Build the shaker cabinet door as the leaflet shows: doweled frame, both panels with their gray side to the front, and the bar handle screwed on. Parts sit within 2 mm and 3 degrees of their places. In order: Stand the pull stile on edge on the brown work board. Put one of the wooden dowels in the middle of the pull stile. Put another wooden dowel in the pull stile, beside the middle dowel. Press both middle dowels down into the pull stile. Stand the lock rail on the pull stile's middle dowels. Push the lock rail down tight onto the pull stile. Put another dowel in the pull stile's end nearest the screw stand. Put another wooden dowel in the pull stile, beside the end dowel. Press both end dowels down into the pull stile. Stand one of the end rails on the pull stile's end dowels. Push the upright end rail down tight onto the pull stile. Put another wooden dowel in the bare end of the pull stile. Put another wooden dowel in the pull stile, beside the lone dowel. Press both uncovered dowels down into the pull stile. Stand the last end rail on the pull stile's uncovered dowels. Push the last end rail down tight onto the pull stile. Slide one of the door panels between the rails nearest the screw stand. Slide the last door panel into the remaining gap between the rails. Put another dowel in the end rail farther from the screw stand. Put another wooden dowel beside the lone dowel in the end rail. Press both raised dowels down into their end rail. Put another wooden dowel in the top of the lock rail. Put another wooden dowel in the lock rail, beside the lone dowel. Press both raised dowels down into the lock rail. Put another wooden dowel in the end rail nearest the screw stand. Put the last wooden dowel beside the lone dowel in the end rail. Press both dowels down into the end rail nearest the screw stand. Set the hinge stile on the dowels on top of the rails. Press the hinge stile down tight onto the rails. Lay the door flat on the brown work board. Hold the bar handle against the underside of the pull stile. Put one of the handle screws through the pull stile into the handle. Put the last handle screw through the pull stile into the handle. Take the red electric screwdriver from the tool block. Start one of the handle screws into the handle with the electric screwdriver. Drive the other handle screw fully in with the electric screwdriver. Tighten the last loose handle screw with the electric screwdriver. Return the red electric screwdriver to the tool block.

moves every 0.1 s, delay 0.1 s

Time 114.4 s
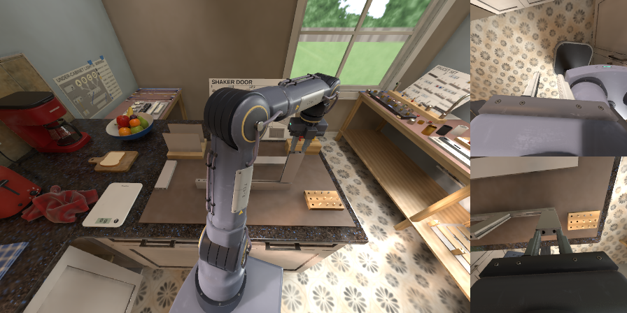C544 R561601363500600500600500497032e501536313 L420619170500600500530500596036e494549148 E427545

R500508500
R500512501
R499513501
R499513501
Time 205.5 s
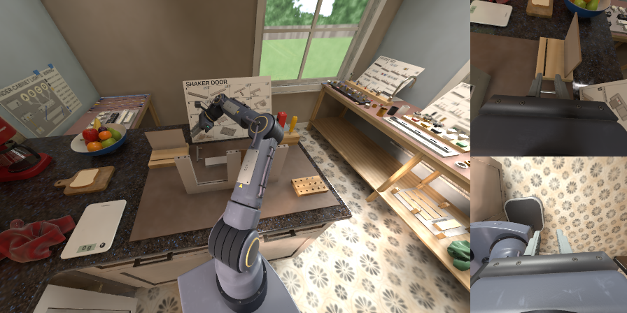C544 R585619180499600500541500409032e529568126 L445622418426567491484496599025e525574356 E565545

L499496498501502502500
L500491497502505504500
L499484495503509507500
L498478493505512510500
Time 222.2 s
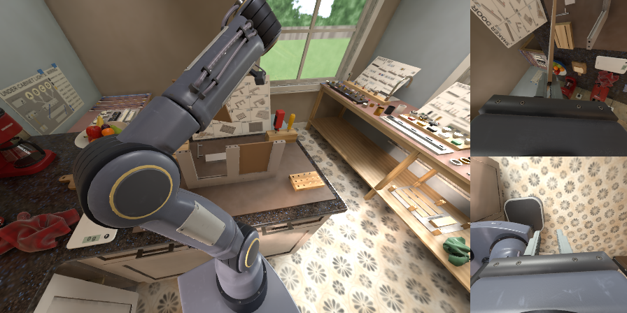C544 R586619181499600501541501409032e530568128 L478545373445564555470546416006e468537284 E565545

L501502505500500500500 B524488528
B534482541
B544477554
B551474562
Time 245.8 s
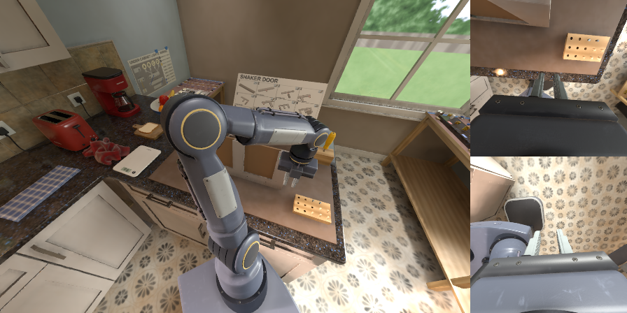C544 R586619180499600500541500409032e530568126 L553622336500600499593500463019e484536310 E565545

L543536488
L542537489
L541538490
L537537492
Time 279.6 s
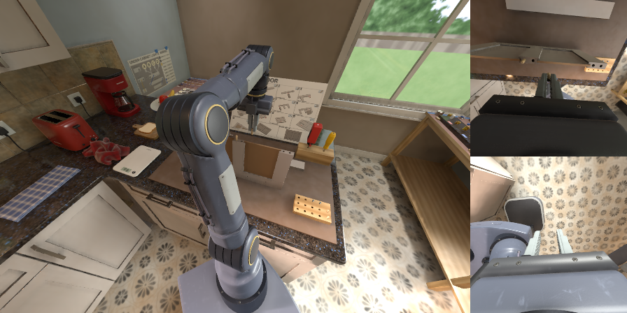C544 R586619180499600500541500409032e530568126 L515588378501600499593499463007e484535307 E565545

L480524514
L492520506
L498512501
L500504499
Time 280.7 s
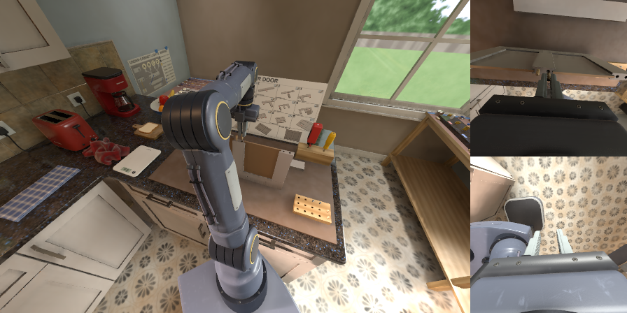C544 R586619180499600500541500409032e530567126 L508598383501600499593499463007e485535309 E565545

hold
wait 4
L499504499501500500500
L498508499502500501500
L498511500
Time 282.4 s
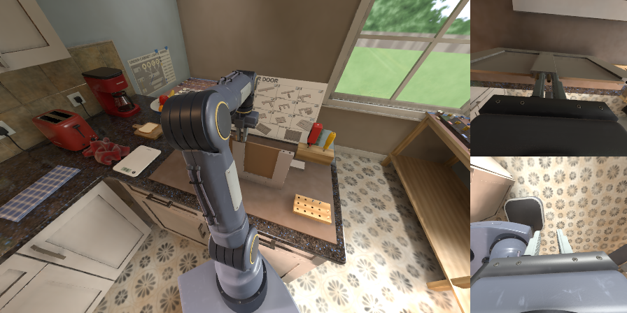C544 R586619180499600500541500409032e530568126 L508604383500600501593501463015e485535308 E565545

hold
L500492500
L499486500
L495487501
L491494503499500499500
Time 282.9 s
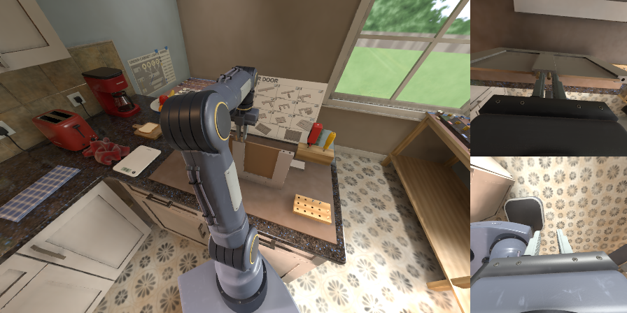C544 R586619180499600500541500409032e530567126 L508600383500600501593501463015e485535308 E565545

L492503502
L497511501
L499514500
L500517500
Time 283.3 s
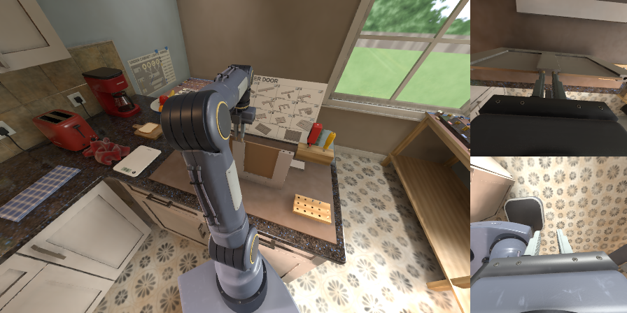C544 R586619180499600500541500409032e530568127 L506600384501600501593500463015e485535309 E565545

L500518500
L500518500
L499518501
L499518501
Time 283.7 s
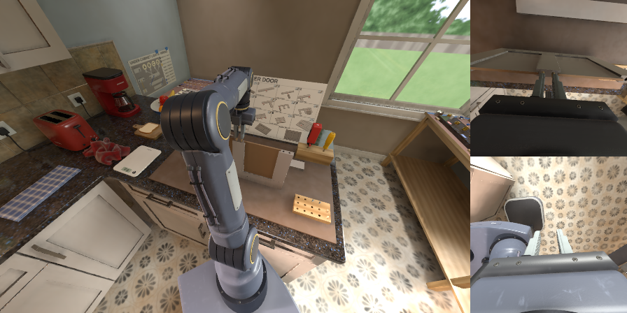C544 R586620180499600500541501409032e530568127 L506601385501600502593500463015e485535309 E565545

L499519500
L499519500
L499518501
hold
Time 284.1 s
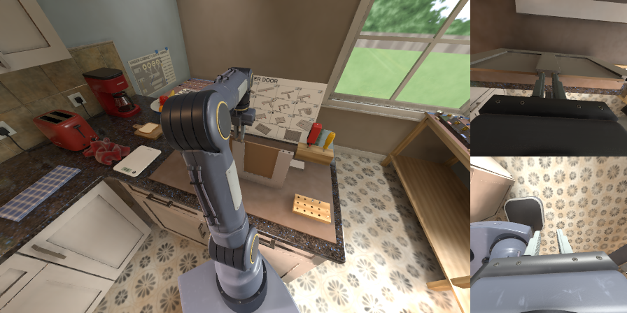C544 R585619180499600500541501409032e530567127 L506602385501600502593500463015e485535309 E565545

hold
hold
hold
hold
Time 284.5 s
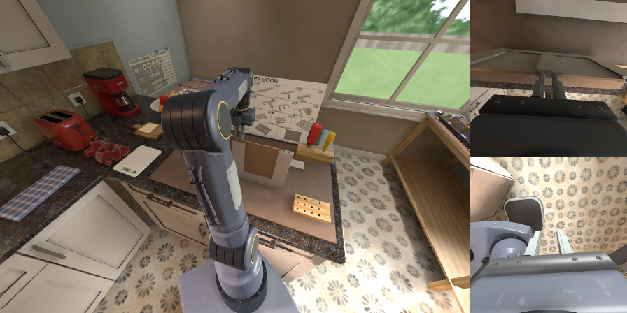C544 R585619180499600500541501409032e530567127 L506602385501600502593500463014e485535310 E565545

L499518500
L500518500
hold
hold
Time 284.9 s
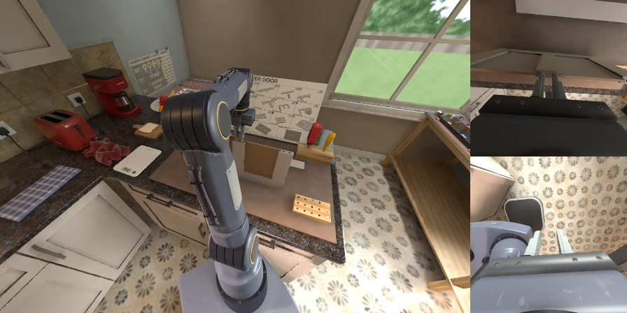C544 R586619180499600500541500409032e530567127 L506602385501600502593500463015e485535309 E565545

hold
hold
L500509500
L500498500
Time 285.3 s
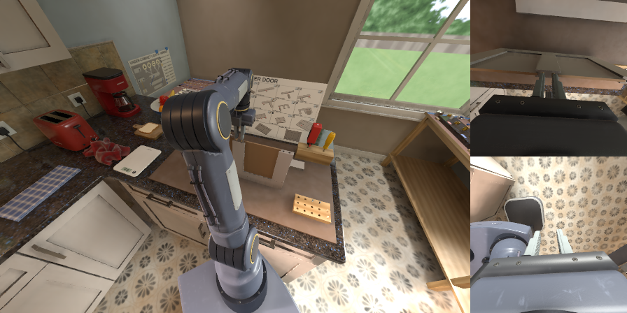C544 R585619180499600500541501409032e530567127 L506602385501600502593500463014e485535309 E565545

L500481501
L504463499
L516459490
L530465482
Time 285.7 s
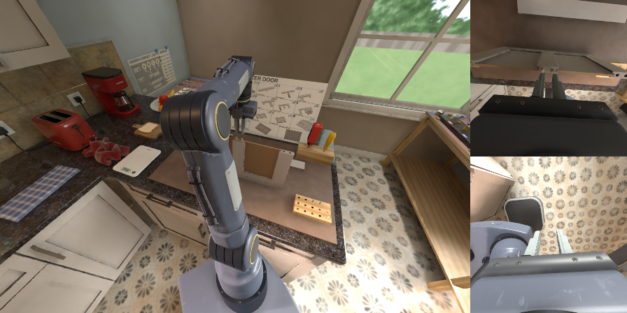C544 R586619180499600500541500409032e530567126 L507592383501600500593500463015e485535308 E565545

L540473477
L545480474499500500504
L549486472
L549493472
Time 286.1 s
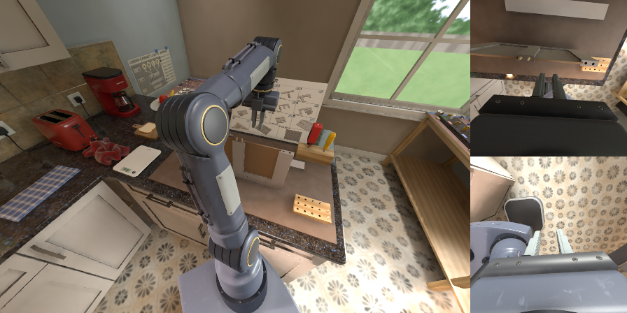C544 R586619180499600500541500409032e530567126 L524582373500600500593500463015e483535307 E565545

L550501472
L549509472
L549516472
L547521473
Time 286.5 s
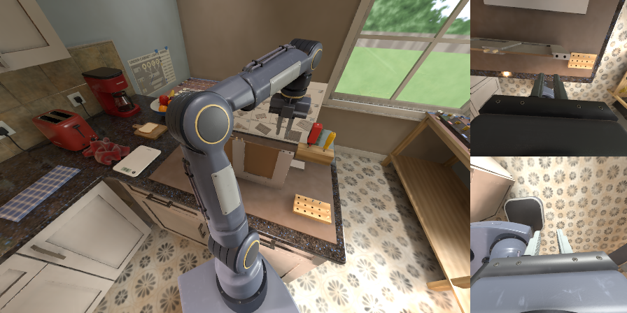C544 R586619180499600500541500409032e530567126 L544583361500600500593500463019e485536311 E565545

L544526475
L542531476
L540535477
L538537478e520507521
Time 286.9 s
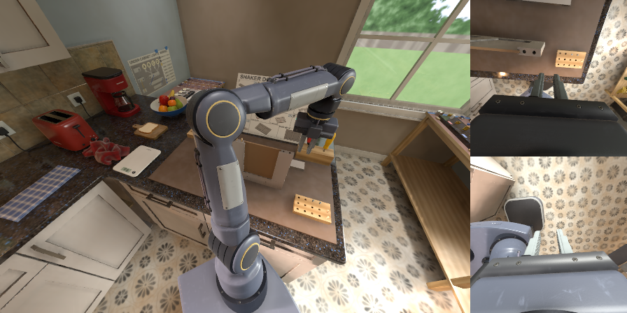C544 R586619180499600500541500409032e530567126 L563594351500600500593500463019e491537317 E565545

L536540480
L534541481500499499500
L533543481
L531543482
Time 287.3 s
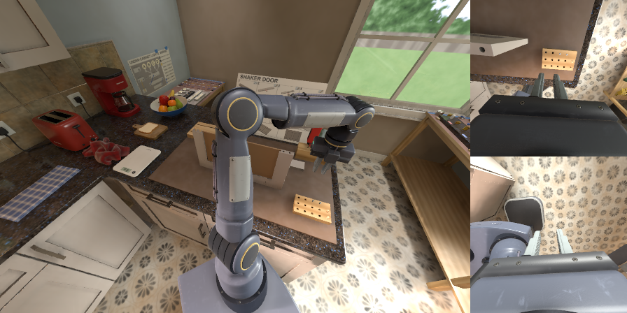C544 R585619180499600500541500409032e530568126 L578611342500600500593500463019e501540325 E565545

L529546483499500500500
L529547483
L527547484
L526547485
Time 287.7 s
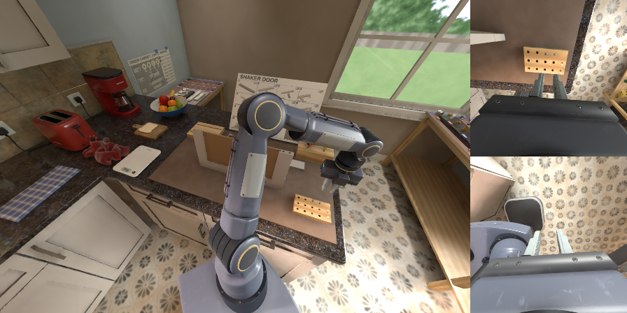C544 R585619180499600500541500409032e529568126 L590631335499600499593500464019e515546332 E565545

L523546487
L519543489e530520509
L511534494e520516508
L504523498
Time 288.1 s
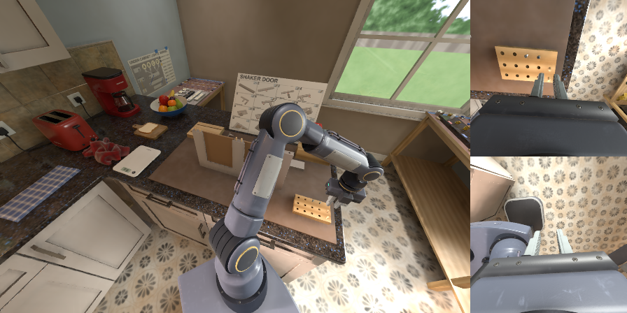C544 R585619180499600500541500409032e529567126 L599649329500600499593500463019e529554336 E565545

L499511500
hold
L499500500
hold
hold
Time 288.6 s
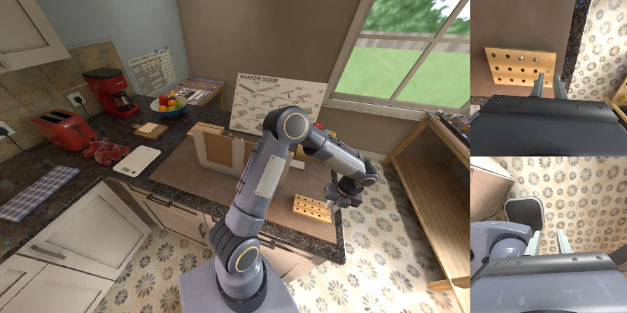C544 R585619180499600500541500409032e529568126 L600654329500600499593500463019e532557338 E565545

hold
hold
hold
hold
hold
L498499500
hold
L498499500
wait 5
L498505500
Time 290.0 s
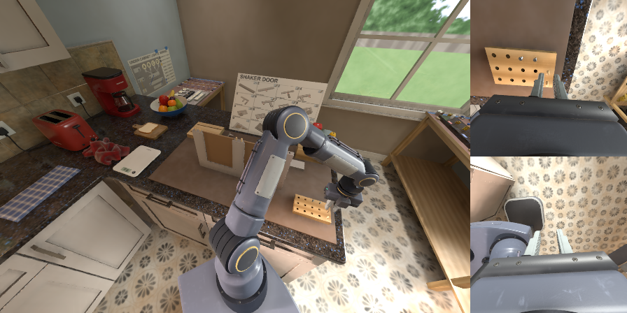C544 R585619180499600500541500409032e529567126 L600654329500600499593500464019e532556338 E565545

L498511500501500500500
L498515500
L499513499
L499508500
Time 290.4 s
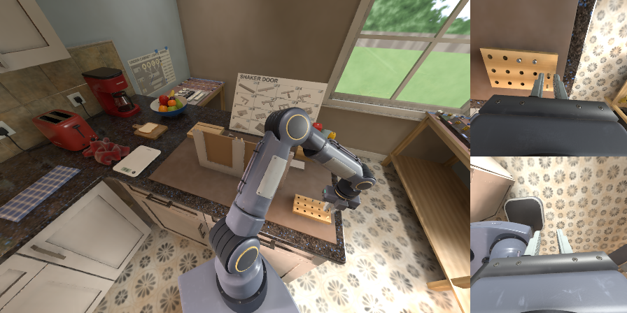C544 R585619180499600500541500409032e529567126 L599659329500600500593500464019e534558338 E565545

hold
hold
L498499500500499499482
hold
L499499500500500500500
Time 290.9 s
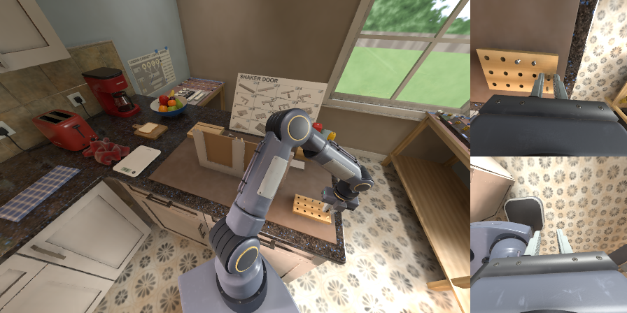C544 R585619180499600500541500409032e529567126 L599660329500600500593500464019e534558338 E565545

hold
hold
hold
hold
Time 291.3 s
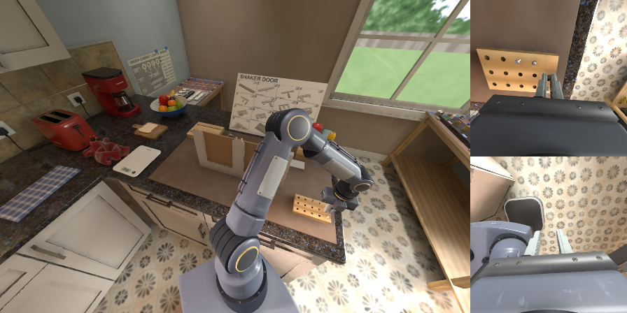C544 R585619180499600500541500409032e529567126 L599660329500600500593500464007e534558338 E565545

hold
L499492500
L499484500
L498475500
L496468502
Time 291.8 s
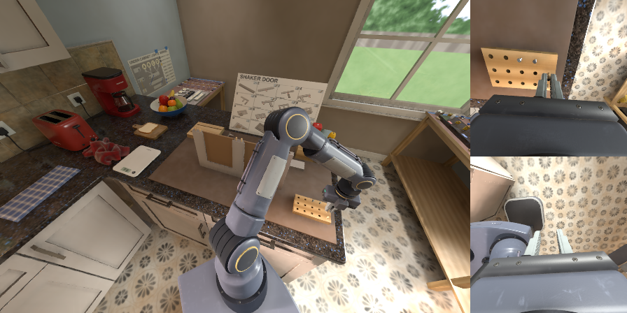C544 R585619180499600500541500409032e529567126 L599656329500600500593500464007e533557337 E565545

L492461505
L487456509500500501500
L483452512e472485495
L481452513499500501500
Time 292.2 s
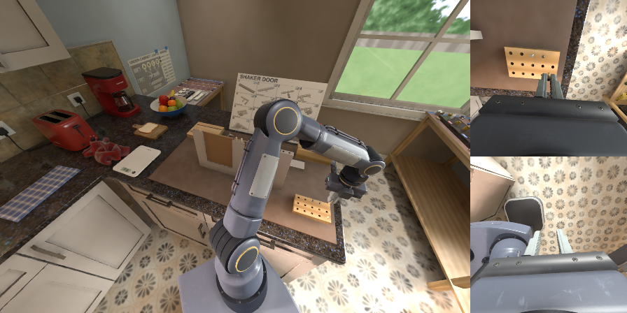C544 R585619180499600500541500409032e530567126 L596639332500600500593500464007e525551335 E565545

L480451514499500502500
L479451515
L479453515
L477453516499500501500
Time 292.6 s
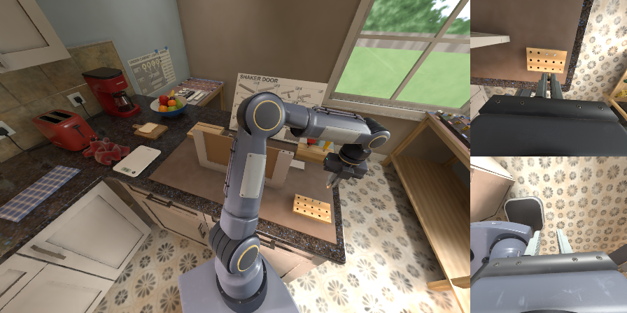C544 R585619180499600500541500409032e529567126 L588619338498600499593501464007e514545332 E565545

L476456517
L473455520499500502500
L471459520
L469463522
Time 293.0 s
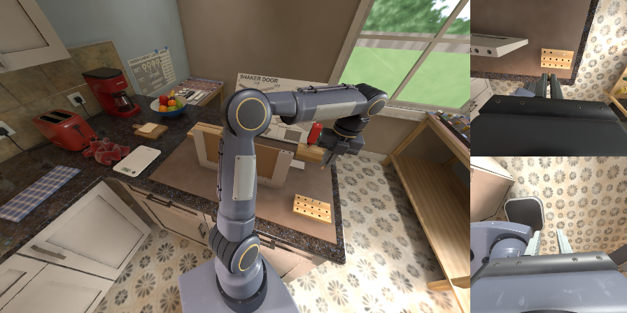C544 R585619180499600500541500409032e530567126 L578600346497600498593502464007e505541327 E565545

L465468525500501500500
L462475526
L459488528500500499500
L459501529501500499500
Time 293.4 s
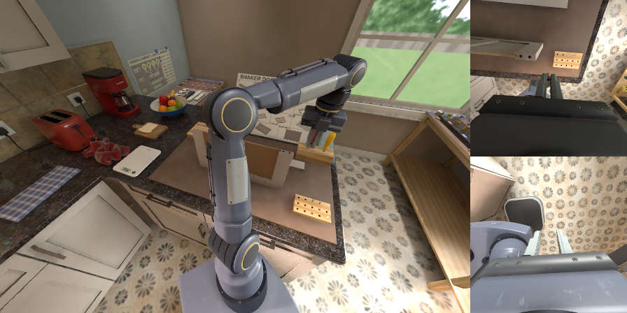C544 R586619180499600500541500409032e530567126 L564588356497600498593502463007e497539323 E565545

L463513526501500498500
L471520519501500498500
L483521511
L493517504501500500500
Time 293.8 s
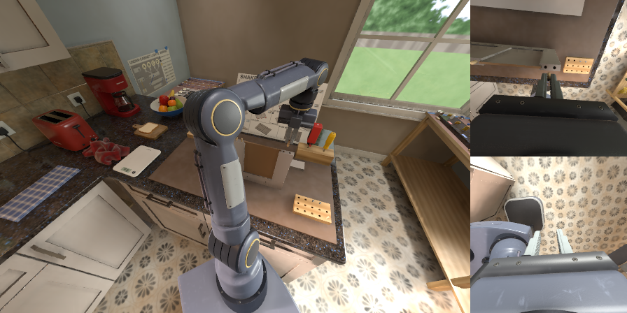C544 R586619180499600500541500409032e530567126 L550594366500600498593499463007e490537317 E565545

L499510501
hold
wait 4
L500500499
hold
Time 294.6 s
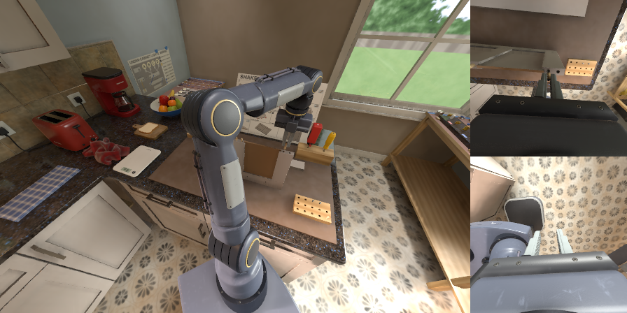C544 R586619180499600500541500409032e530567126 L550598366500600499593500463007e490537317 E565545

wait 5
L499505500501500499500
L498510501502500499500
L498512500502500500500
L499511500501500500510
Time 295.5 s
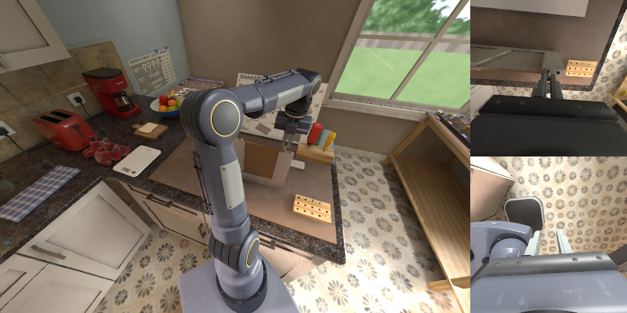C544 R586619180499600500541500409032e530567126 L549600366501600500593500463007e489537316 E565545

L500509500501500500508
L499508500
hold
hold
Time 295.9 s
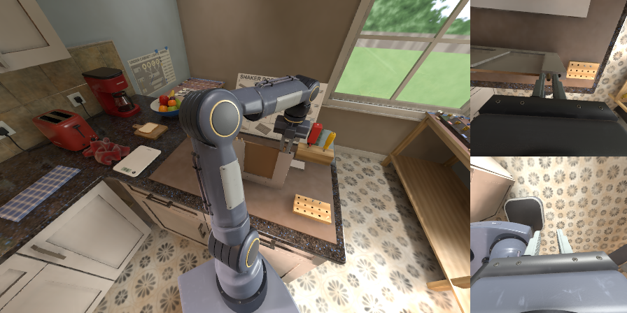C544 R586619180499600500541500409032e530568126 L549604366500600502593500463017e489537316 E565545

hold
hold
L500500500
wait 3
L499492499
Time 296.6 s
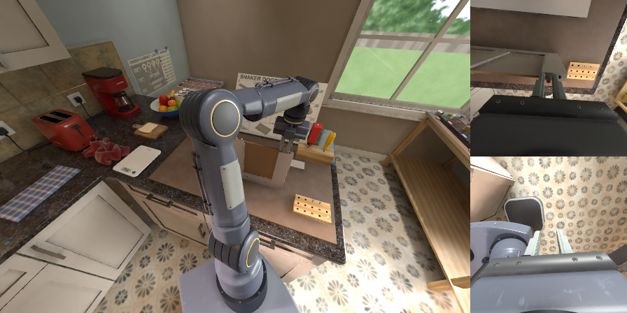C544 R586619180499600500541500409032e530567126 L549604367500600502593500463015e489537316 E565545

L501484498
L507476493
L514473485
L524480473
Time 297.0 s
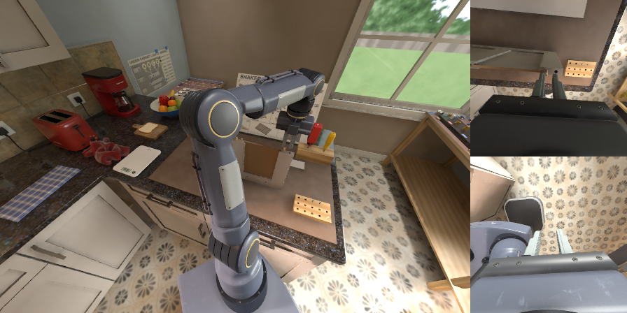C544 R586619180499600500541500409032e530567126 L551597365501600502593500463015e489537316 E565545

L532492465499500500504
L535507463
L534518467
L532528470
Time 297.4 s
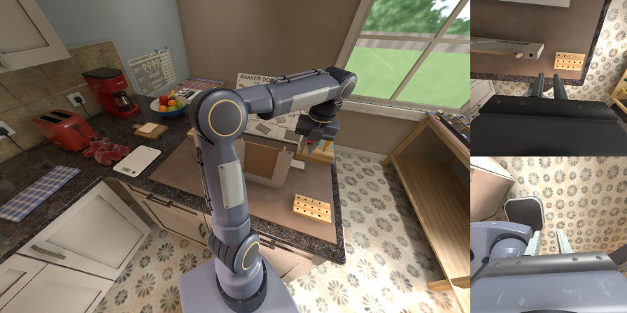C544 R586619180499600500541500409032e530567126 L564596351500600501593500463019e492537318 E565545

L529535474499500500500
L526541478e520508518
L524543481
L522544483
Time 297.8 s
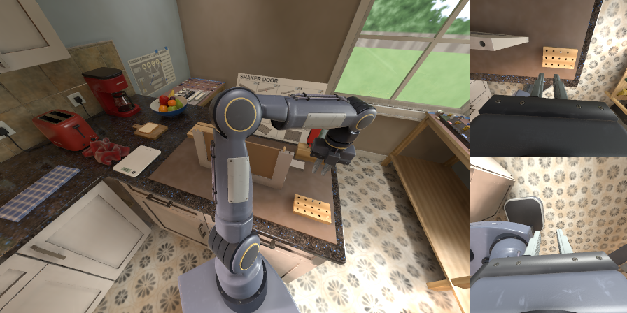C544 R585619180499600500541500409032e530567126 L576611340499600501593501463019e500540324 E565545

L521544483499500500500
L521545483
L522544482
L523542480500500499500
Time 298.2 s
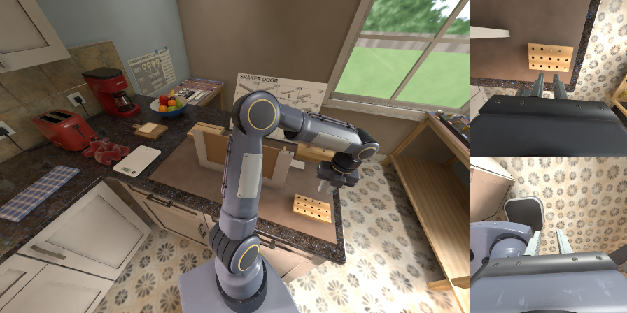C544 R585619180499600500541500409032e530568126 L586630333499600500593501463019e511544331 E565545

L523541478
L521538478
L518533481499499499500e528517507
L511526489
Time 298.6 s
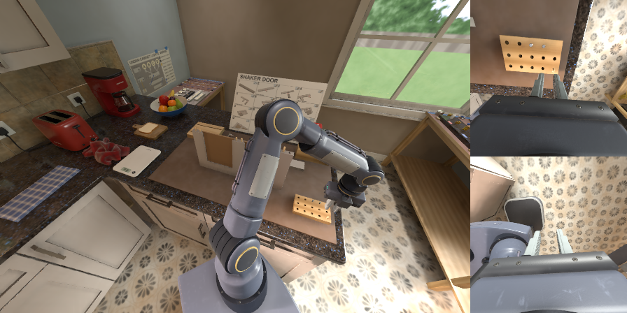C544 R585619180499600500541500409032e529568126 L595647324499600500593501463019e525551334 E565545

L503519496500500499500
L499510500
hold
hold
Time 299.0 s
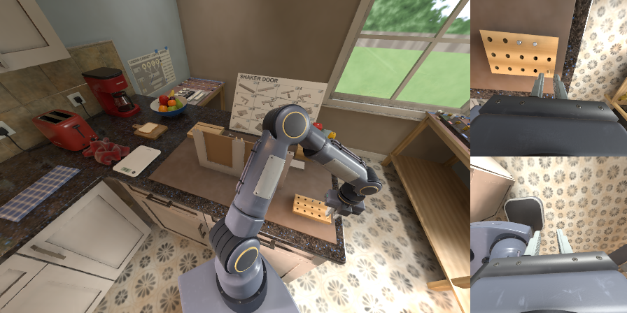C544 R585619180499600500541500409032e529568126 L597654322500600499593500464019e531555336 E565545

L499499500
hold
hold
hold
L498499500
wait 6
L499505500
L498511500
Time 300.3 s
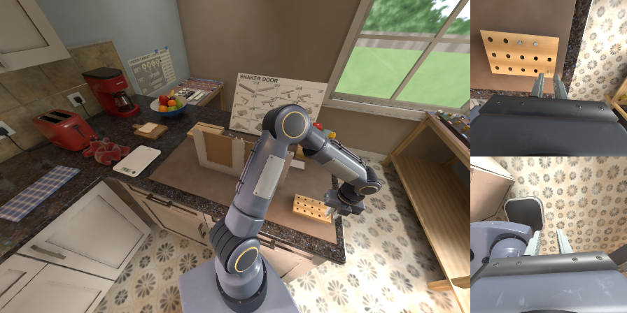C544 R585619180499600500541500409032e529567126 L597654322500600499593500464019e531555336 E565545

L498514500501500500500
L498513500
L499508500
hold
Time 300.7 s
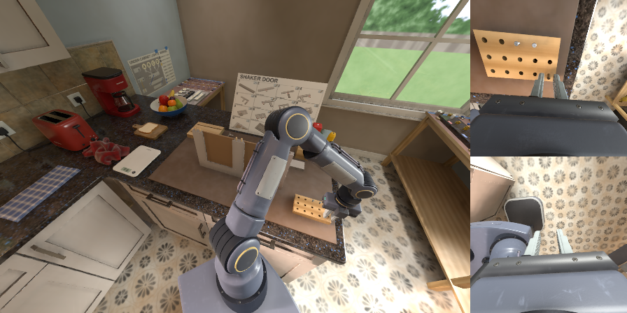C544 R585619180499600500541500409032e529567126 L597659322500600500593500464019e533556336 E565545

hold
L499499500500500500482
hold
hold
hold
